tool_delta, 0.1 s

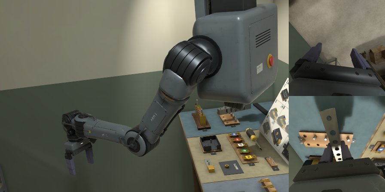R 418 694 1857, -18 98 1, 24 5 -97, 28. L -349 683 1332, 0 100 0, -59 0 -81, 94. Camera 777, -4 29 96, 99 12 0

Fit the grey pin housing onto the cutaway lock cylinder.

R491489497505500517473 L500500500500500500500
